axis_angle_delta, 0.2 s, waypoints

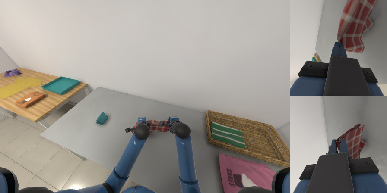R 518 -181 1045, 71 2 -70, -70 -3 -71, 13. L 511 20 1046, 71 3 -71, -71 -2 -71, 3. Base. Head 0 42. Camera 114 0 1656, 74 0 -67, 0 -100 0

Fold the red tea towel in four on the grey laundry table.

right position: -2.2 -0.9 -0.7; rotation: 0.00 0.90 -0.44 1.1; gripper: 0.6
left position: -2.0 -0.8 -0.8; rotation: 0.00 0.90 -0.44 1.1; gripper: 0.5
base: 0.0 0.0 0.0
head: 0.0 0.1
